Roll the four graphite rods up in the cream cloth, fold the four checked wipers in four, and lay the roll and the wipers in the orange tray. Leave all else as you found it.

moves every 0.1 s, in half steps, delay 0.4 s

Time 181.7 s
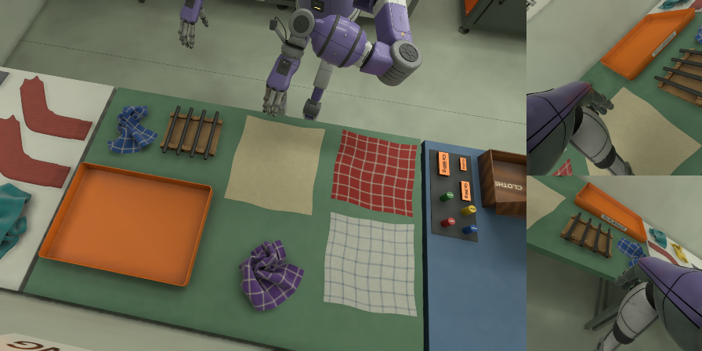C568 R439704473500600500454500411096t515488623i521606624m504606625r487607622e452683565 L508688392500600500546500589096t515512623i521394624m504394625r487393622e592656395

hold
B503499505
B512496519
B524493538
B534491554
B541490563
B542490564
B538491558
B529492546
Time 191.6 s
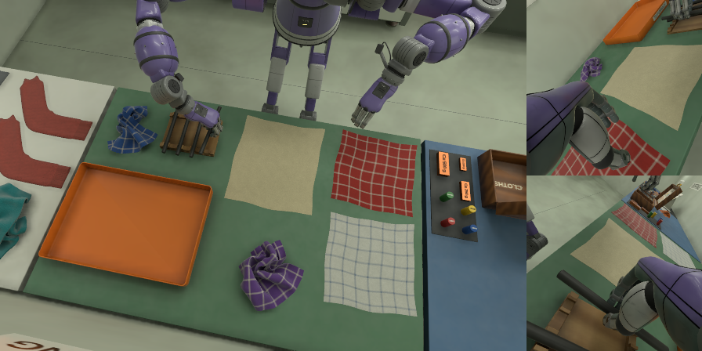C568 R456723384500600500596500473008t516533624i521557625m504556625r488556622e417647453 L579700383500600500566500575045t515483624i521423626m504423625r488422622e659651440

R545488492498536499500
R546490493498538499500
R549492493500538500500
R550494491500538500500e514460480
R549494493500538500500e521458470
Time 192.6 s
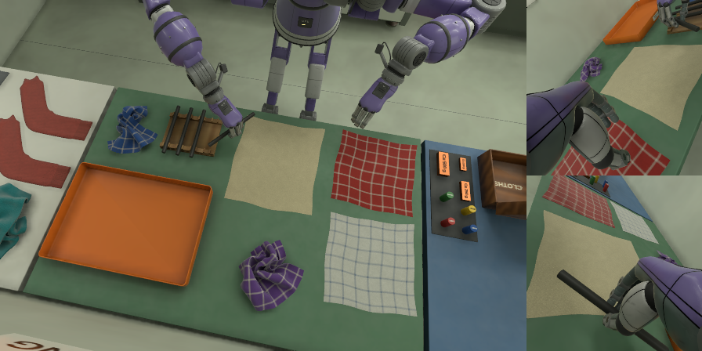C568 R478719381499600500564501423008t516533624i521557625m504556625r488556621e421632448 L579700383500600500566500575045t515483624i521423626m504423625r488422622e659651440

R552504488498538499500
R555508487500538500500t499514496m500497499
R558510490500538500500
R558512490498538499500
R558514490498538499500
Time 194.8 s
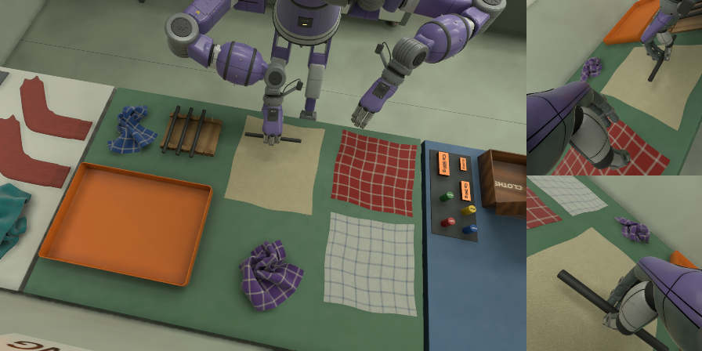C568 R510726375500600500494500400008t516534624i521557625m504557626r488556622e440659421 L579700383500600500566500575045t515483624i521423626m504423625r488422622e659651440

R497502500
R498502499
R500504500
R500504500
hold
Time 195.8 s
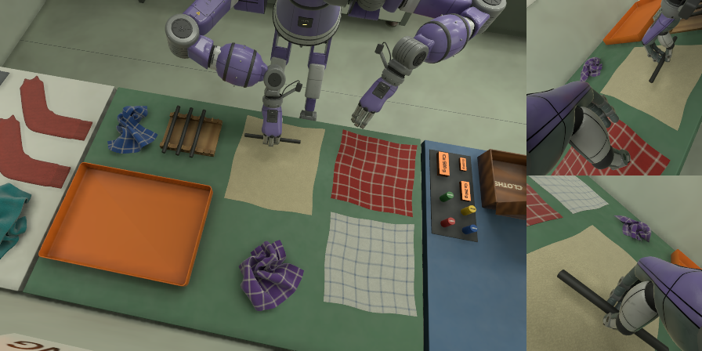C568 R509727376500600500494500400008t516534624i521557625m504557626r488556622e440659421 L579700383500600500566500575045t515483624i521423626m504423625r488422622e659651440

hold
hold
hold
R498500499
R494500501 B500503500
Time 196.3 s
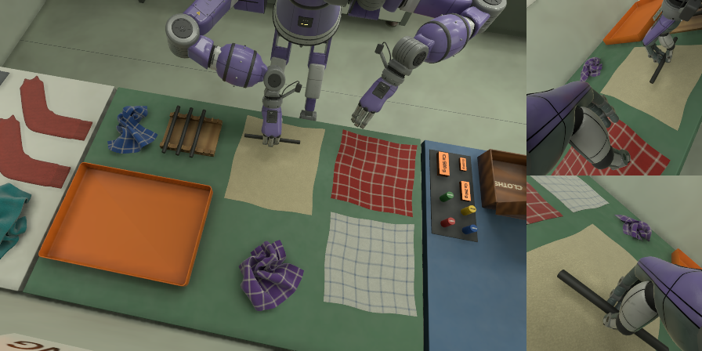C568 R509728376500600500494500400008t516534624i521557625m504557626r488556622e440659421 L579700383500600500566500575045t515483624i521423626m504423625r488422622e659651440

R489500502 B500505500
R486498502 B500508500
R482498502 B500510500
R476500503 B500513499
R474500506 B500514499
R474500506500498500500 B500515499
R471500507 B500516500
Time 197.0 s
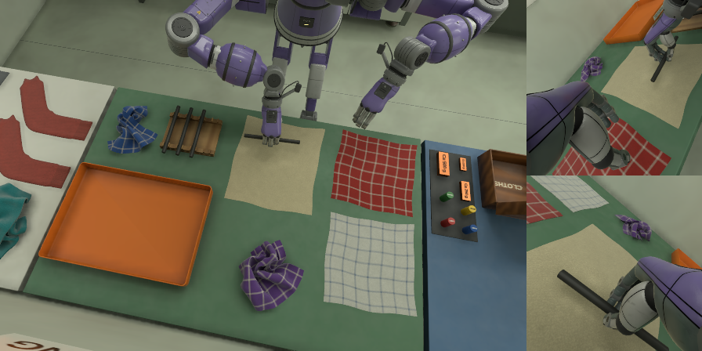C568 R509728376500600500494500400008t516534624i521557625m504557626r488556622e441659423 L581700382500600500566500575045t515483624i521423626m504423625r488422622e662651440

R468500507 B500516500
R472500505 B500515500
R472500505 B500514500
R475500504 B500513500
R481500503t498513495i500492497 B500511500
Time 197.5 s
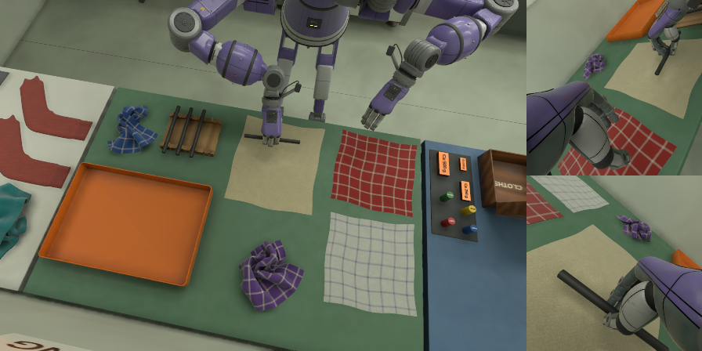C568 R509728376500600500495500400008t516534624i521557625m504557626r488556622e443657427 L588700381500600500566500575045t515483624i521423626m504423625r488422622e670651438

R486500502 B500508499
R489500502 B500505499
R492500501 B500503500
hold
hold
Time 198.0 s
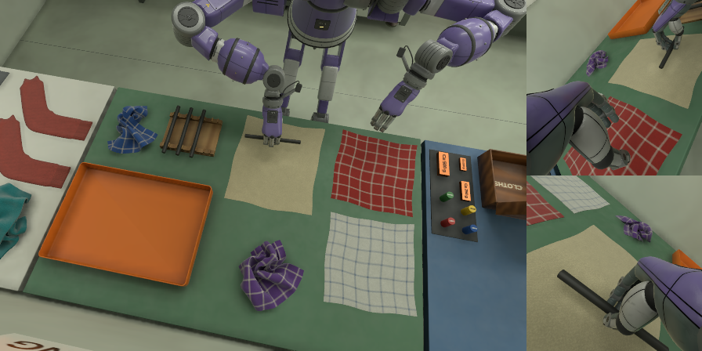C568 R510728375500600500495500400008t515534624i521557625m504557626r488556622e445656430 L595700380500600500566500575045t515483624i521423626m504423625r488422622e676651437

hold
hold
R510500497500504500500
R521502495500508500500e521494473
R530508492500512500500e537490458
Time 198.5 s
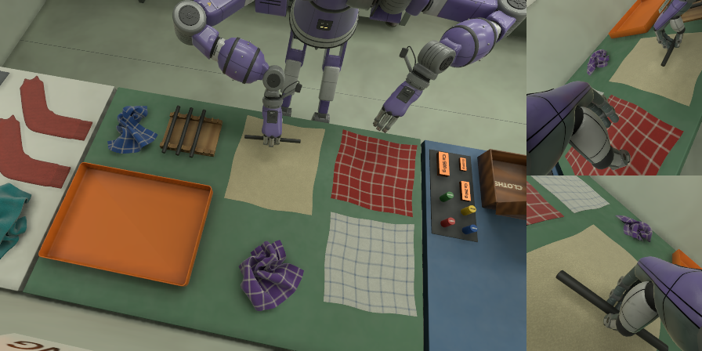C568 R510728376500600500494500400008t515533624i522557625m504557626r488556622e445656431 L596700379500600500566500575045t515483624i521423626m504423625r488422622e676651437

R531514490500514500500e541490455
R526520494500512500500e535496464
R517524497500508500500e528502473
R508524499500504500500
R504520498
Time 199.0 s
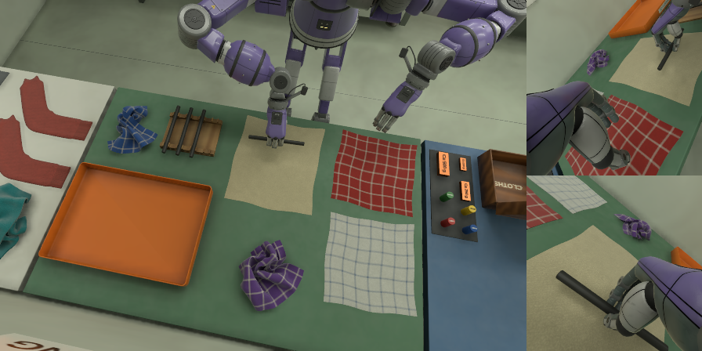C568 R516730374500600500486500401008t515533624i522557625m504557626r488556622e451655424 L596700379500600500566500575045t515483624i521423626m504423625r488422622e676651437

R502512501
R502504501
R500500500t500513496r500498499
hold
hold
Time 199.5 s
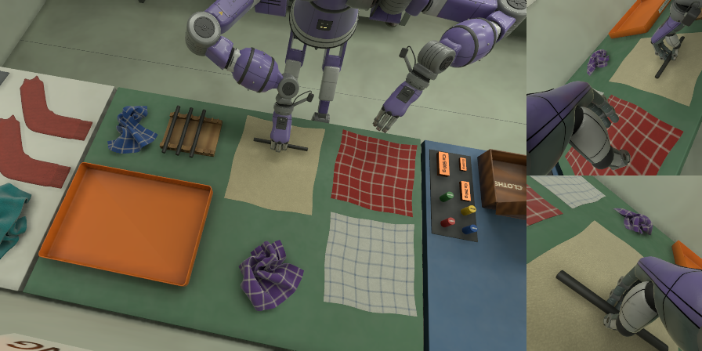C568 R517735373500600500483500401008t515533624i522557625m504557626r488556622e455656420 L596700379500600500566500575045t515483624i521423626m504423625r488422622e676651437

hold
R500502500
R500504500
R500504500
R500504500
hold
R500504500
hold
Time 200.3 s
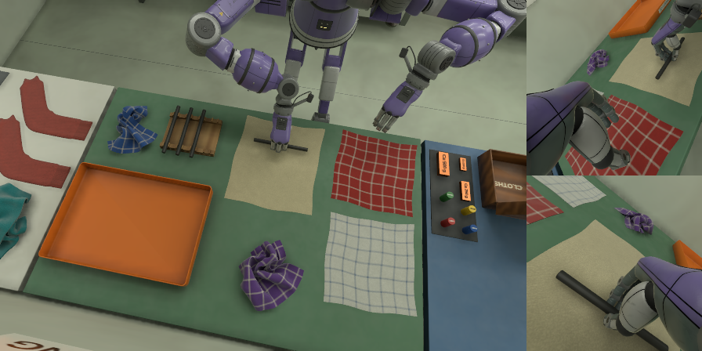C568 R517736373500600500483500401008t515533624i522557625m504557626r488557622e455657420 L596700379500600500566500575045t515483624i521423626m504423625r488422622e676651437

R500504500
hold
R500504500
R500504500t501514496m500496498
R500500500
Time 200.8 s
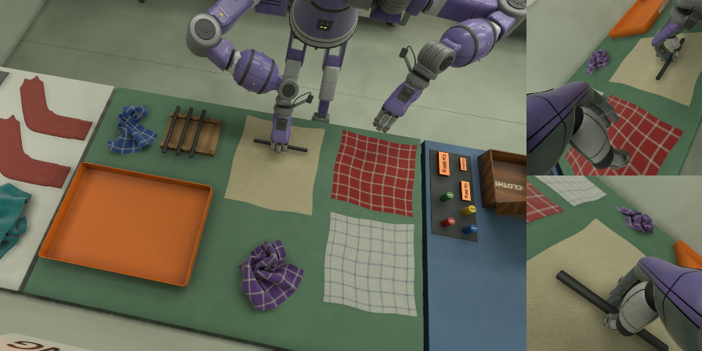C568 R517737373500600500483500401008t515533624i522557625m504557626r488557622e455657420 L596700379500600500566500575045t515483624i521423626m504423625r488422622e676651437

hold
hold
hold
hold
hold
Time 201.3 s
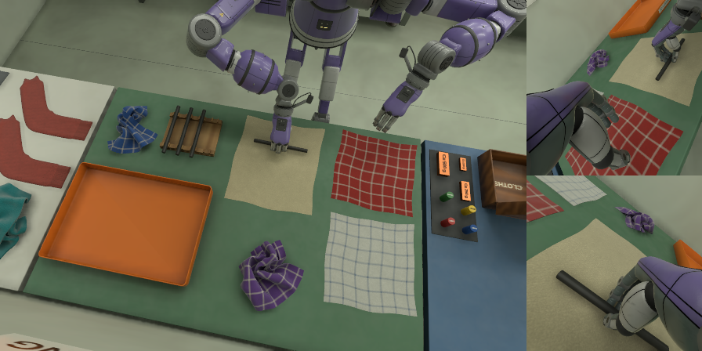C568 R517737373500600500483500401008t516533624i522557625m504556625r488556621e456657420 L596700379500600500566500575045t515483624i521423626m504423625r488422622e676651437

hold
R500498500
R500496500
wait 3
R500500500t501513496i499494498m500497498r500500499
R500502500t500505498i499501499m500503499r500505500
Rt499496500i500508500m500509500
Rt499492500i500509500m500509500r500509500
Rt499491501i500508501m500508501r500508500
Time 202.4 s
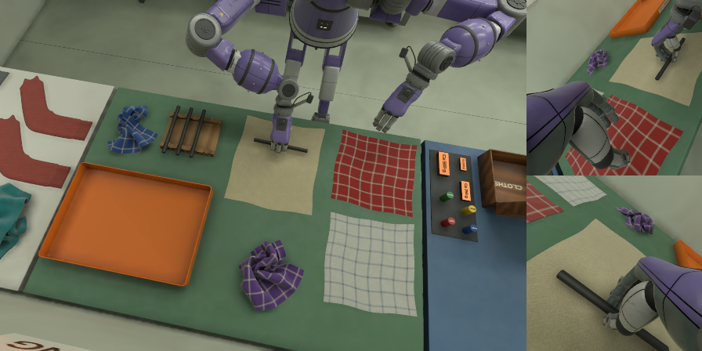C568 R517736373500600500483500401008t516533624i522557625m504556625r488556621e455657420 L596700379500600500566500575045t515483624i521423626m504423625r488422622e676651437

Rt500495500i500504500m500504500
Rt500499500i500501500m500501500
hold
hold
R502494501
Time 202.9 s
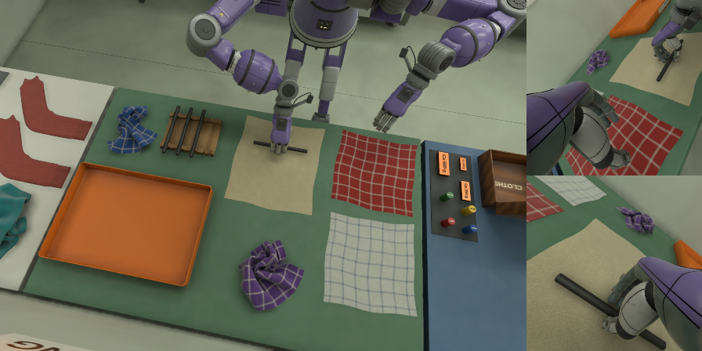C568 R517736373500600500483500401026t515526624i521568625m504568625r488567621e455657420 L596700379500600500566500575045t515483624i521423626m504423625r488422622e676651437

R502484501
R500472500
R497462500
R493448503500496500500
R487434501500492500500
R478432504502490501500
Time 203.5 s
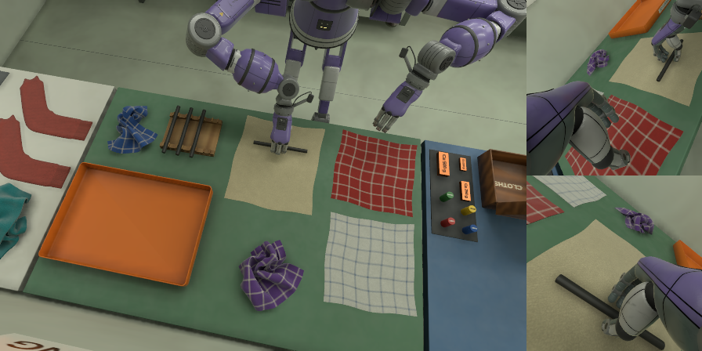C568 R517734373500600500483500401026t515526624i521567625m504567625r488568621e455655420 L596700379500600500566500575045t515483624i521423626m504423625r488422622e676651437

R471440507502488501500
R471452507500488500500
R475464504500490500500
R486482502
hold
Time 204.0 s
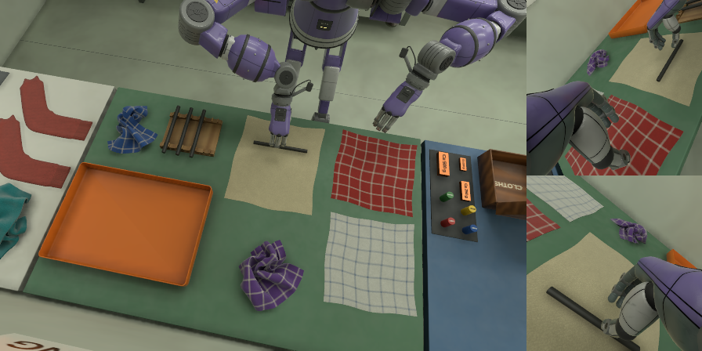C568 R514720374500600500488500401026t515526624i521567625m504567625r488568621e449645426 L596700379500600500566500575045t515483624i521423626m504423625r488422622e676651437

R500500500
hold
hold
B500495500
B500488500
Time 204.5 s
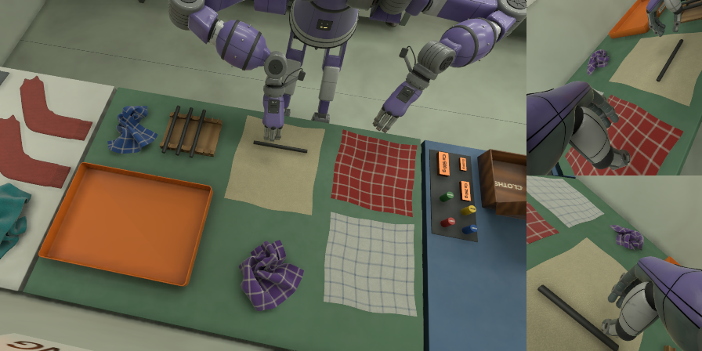C568 R510713375500600500494500400026t515526624i521567625m504567625r488568621e446642430 L596700379500600500566500575045t515483624i521423626m504423625r488422622e676651437

B500479501
B499473501
B499469501
B499469501
B500472501
B500477501
B500485500
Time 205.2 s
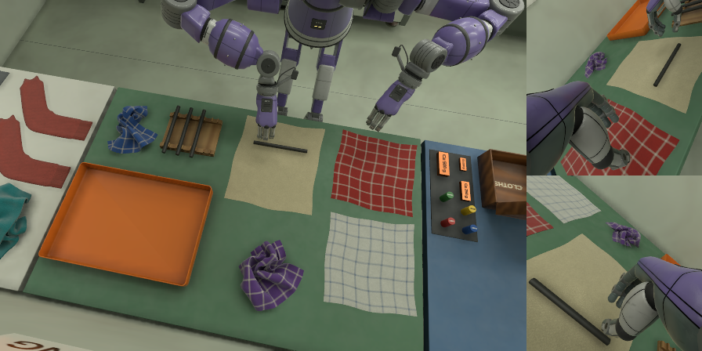C568 R501713377500600500494500400026t515526624i521567625m504567625r488568621e436642432 L588700381500600500566500575045t515483624i521423626m504423625r488422622e666651439

hold
hold
hold
hold
hold
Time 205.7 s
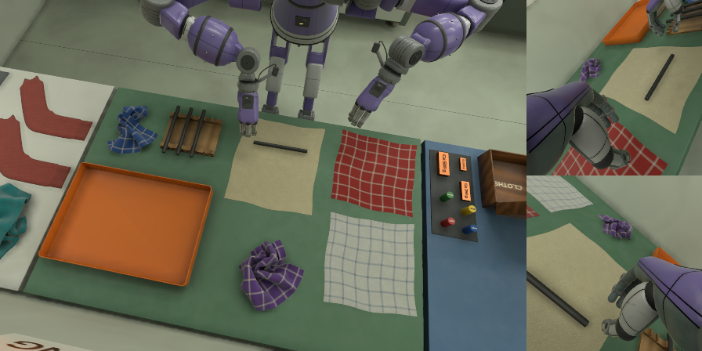C568 R489714379500600500494500400026t515526624i521567625m504567625r488568621e425642434 L575700384501600500566500575045t515483624i521423626m504423625r488422622e656651441

hold
hold
hold
R498500499
R491500499500500503500
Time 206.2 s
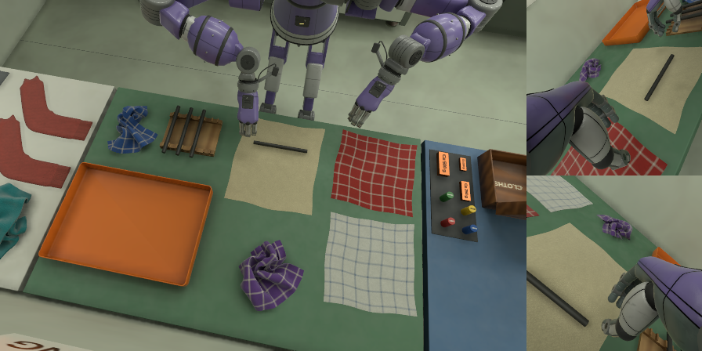C568 R490713379500600500494500400026t515526624i521567625m504567625r488568621e426642434 L576700384500600500566500575045t515483624i521423626m504423625r488422622e656651441

R478498497501502506500
R462494495500502510500
R446490494502502514500
R429488494503504519500e488472524
R414484494504506522500e488466528
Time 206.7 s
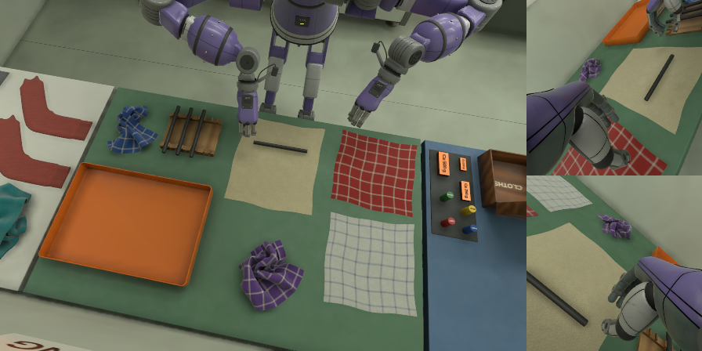C568 R489713379498600500494500400026t515526624i521567625m504567625r488568621e425641435 L576700384500600500566500575045t515483624i521423626m504423625r488422622e656651441

R403480498506506523500e485466536
R388474503509508526500e477470547
R380472511512508525500e479472551
R374468519513510524500e479470558
R370466529514510522500e480474564
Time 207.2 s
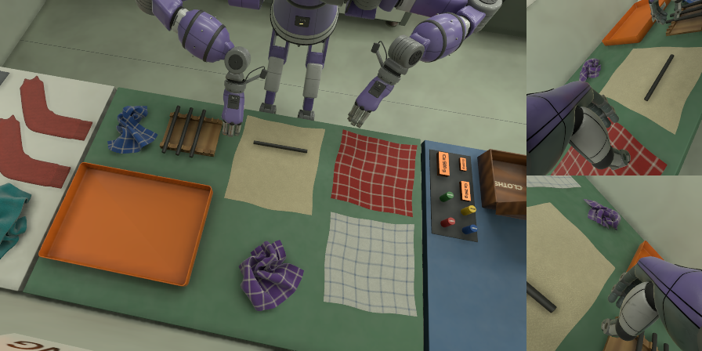C568 R468710378481598504490502401026t515526624i521567625m504567625r488568621e422634442 L576700384500600500566500575045t515483624i521423626m504423625r488422622e656651441

R368464539518510520500e479480568
R372468550521510515500e480488571
R377472561522510510500e482494575
R389480569522508503500e482506578
R400488574524504497500e483516576
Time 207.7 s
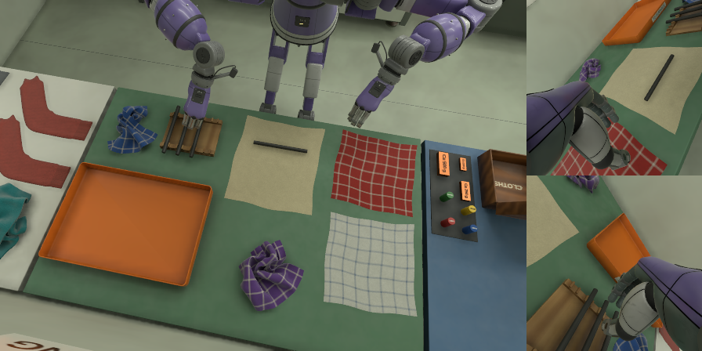C568 R438702383464592516482509402026t515526624i521567625m504567625r488568621e416628458 L576700384500600500566500575045t515483624i521423626m504423625r488422622e656651441

R420500573524500490500e486524569
R436512570521496483500e488536562
R455522564520490478500e490544556
R471532555517482473500e492552546
R487538542513476470500e495556535
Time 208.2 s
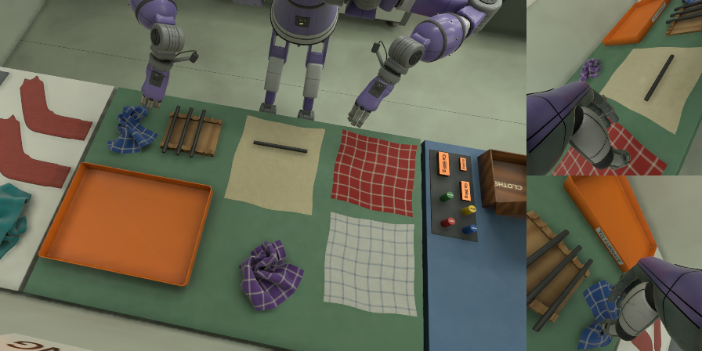C568 R408697401463586535476528407026t515526624i521567625m504567625r488568621e411631478 L576700384500600500566500575045t515483624i521423626m504423625r488422622e656651441

R503542531510472468500e498560523
R515544518506466467500e497564508
R528542502501460467500e500564500 Le500500500
R540540489498454467500e501564488
R547532474495452469500e502560472
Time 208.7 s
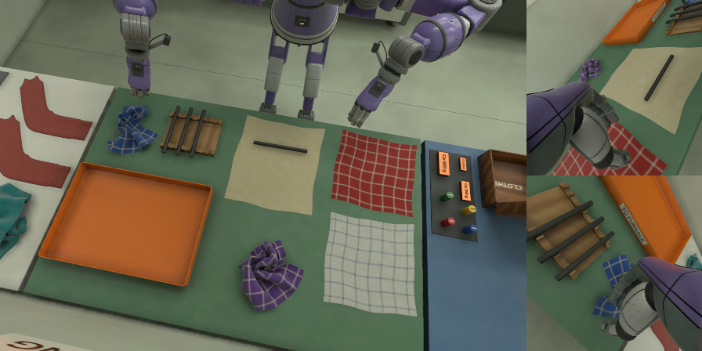C568 R401704415477587544498544410026t515526624i521567625m504567625r488568621e409646490 L576700384500600500566500575045t515483624i521423626m504423625r488422622e656651441

R554528465492448470500e505560465
R560520456488448472500e507550459
R562514453486448475500e508540454
R562504450483448479500e508532450
R560498449482450480500e509526448
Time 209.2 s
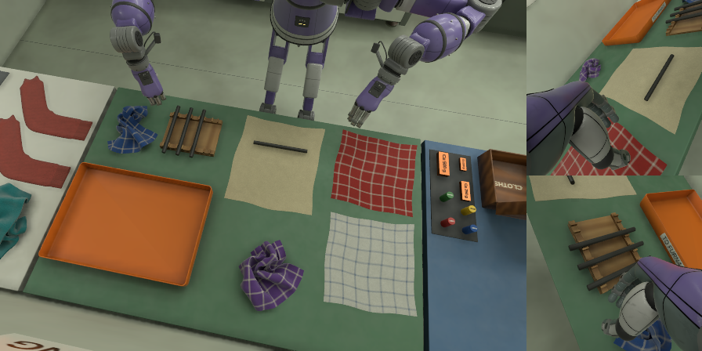C568 R412715412489593535549536421026t515526624i521567625m504567625r488568621e409662485 L576699384500600500566500575045t515483624i521423626m504423625r488422622e656651441

R559494451481454485500e509518448
R554490455482458487500e509510452
R551486458484460489500e510506451
R542484464485466490500e510502458
R537484468486468492500e509498462
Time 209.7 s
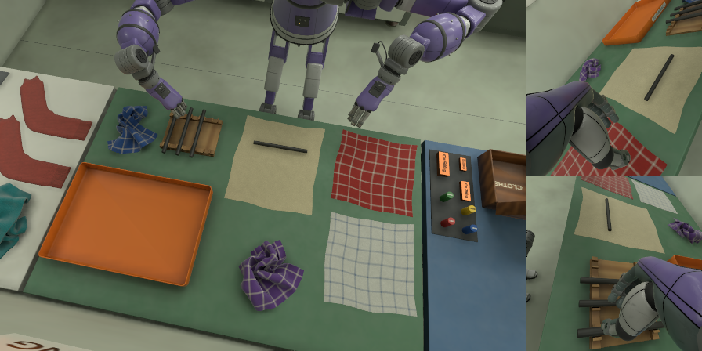C568 R428716398495598517584514448026t515526624i521567625m504567625r488568621e412670473 L576700384500600500566500575045t515483624i521423626m504423625r488422622e656651441

R527486475489474495500e507498469
R520488482492478497500e506498475
R512490486494484498500e504496483
R506494492496490499500
R502496497
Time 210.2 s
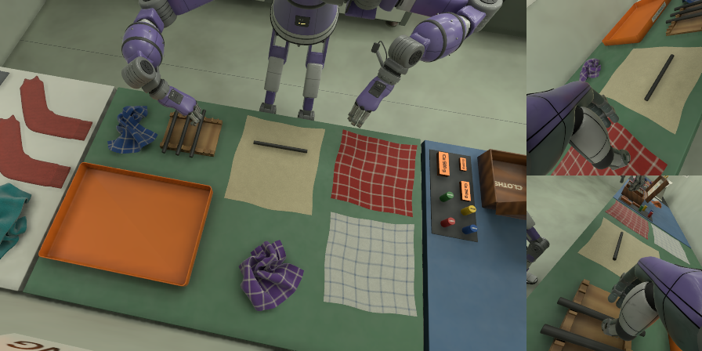C568 R439713389499600503597501476026t515526624i521567625m504567625r488568621e414670462 L576700384500600500566500575045t515483624i521423626m504423625r488422622e656651441

hold
hold
R500516500t500498500i500502500m500502500r500502500
R500532500
R500550500
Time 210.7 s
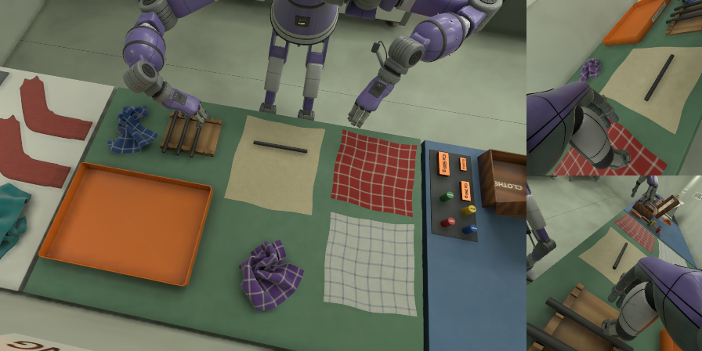C568 R440711387500600500599500484026t515526624i521567625m504567625r488568621e415670459 L576700384500600500566500575045t515483624i521423626m504423625r488422622e656651441

R500558497
R501564498
R501564498
R499554502
R500538500
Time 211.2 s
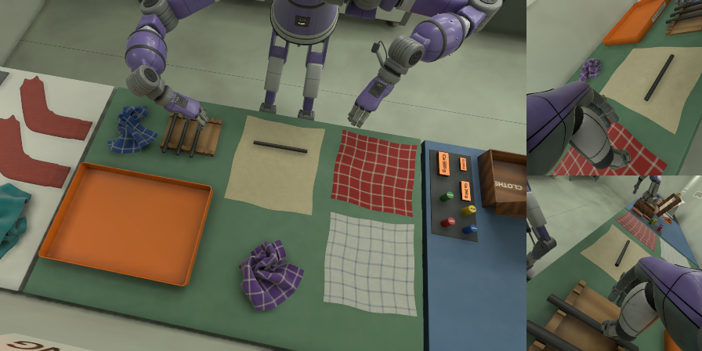C568 R440720387500600500599500484029t515525624i521569625m504569625r488570621e416673459 L576700384500600500566500575045t515483624i521423626m504423625r488422622e656651441

R500524500
R500514500
R500506500
hold
hold
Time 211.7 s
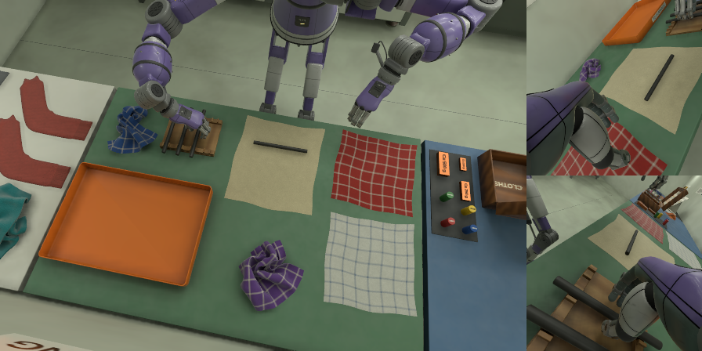C568 R440732386500600500599500484030t515525624i521569625m504569625r488570621e418678459 L576700384500600500566500575045t515483624i521423626m504423625r488422622e656651441

hold
Rt500504500i500495500m500495500r500496500
hold
Rt500504500i500495500m500495500r500496500
Rt500504500i500495500m500495500r500496500
Ri500495500m500495500r500496500
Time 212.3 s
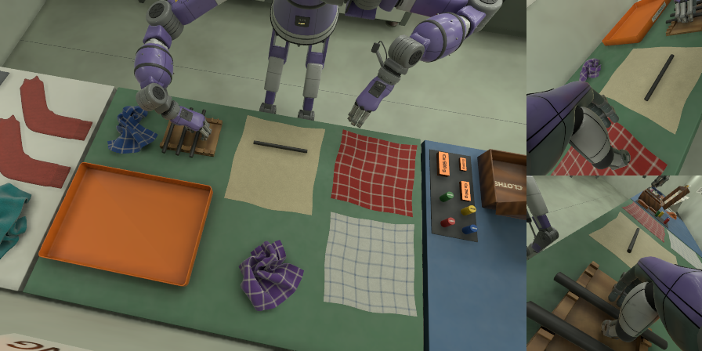C568 R440733386500600500599500484025t515526624i521567625m504567625r488568621e418678459 L576700384500600500566500575045t515483624i521423626m504423625r488422622e656651441

Rt500503500i500495500m500495500r500496500
Rt500503500i500495500m500495500r500496500
Rt500504500i500495500m500495500r500496500
Rt500499500i500494500m500499500r500496500
Rt501504499i500497499m500499499r500493500
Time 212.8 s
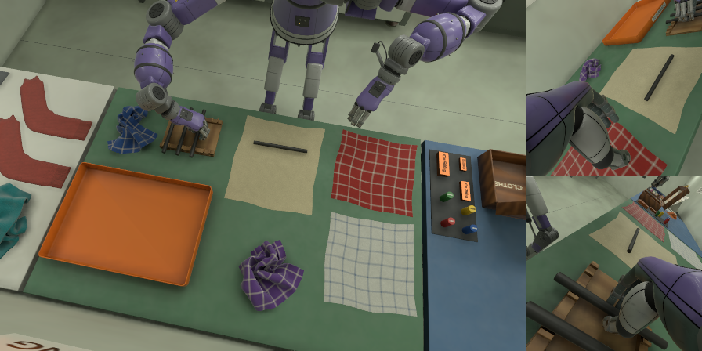C568 R440733386500600500599500484014t515531624i521560625m504560625r488562621e418678459 L576700384500600500566500575045t515483624i521423626m504423625r488422622e656651441

Rt501511497i499496498m500498498r500494500
Rt501516495i499494497m500496498
hold
Ri500492497m500496499r501496498
hold
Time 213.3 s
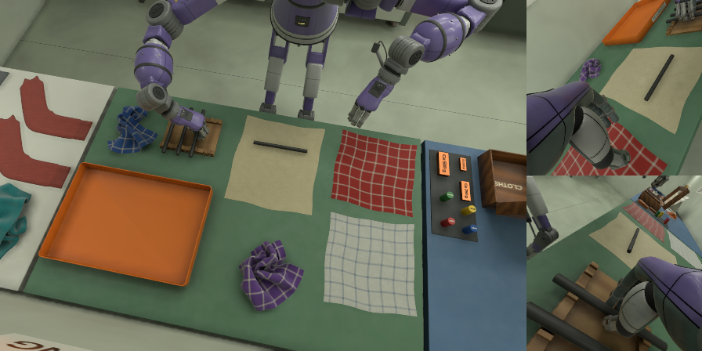C568 R440733386500600500599500484010t515532624i521557626m504557625r487556622e418678459 L576700384500600500566500575045t515483624i521423626m504423625r488422622e656651441

hold
R500492500r500497499
R500484500
R500474500500502500500
R503468500500504500500
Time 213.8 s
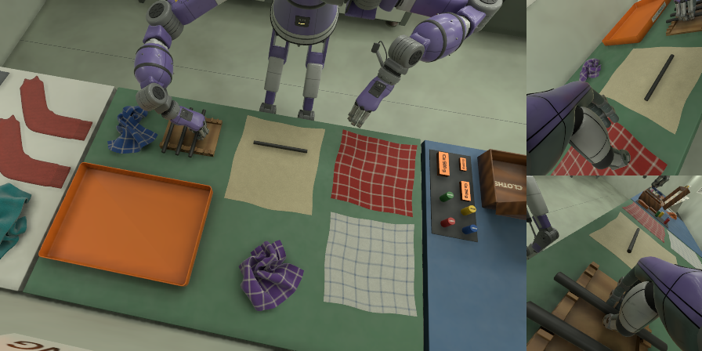C568 R440733386500600500599500484009t515533624i521557625m504557625r488556622e418678459 L576700384500600500566500575045t515483624i521423626m504423625r488422622e656651441

R506466499500506500500e491480506
R510470500500508500500
R516476499500512500500
R526482498500516500500
R534486497500522500500
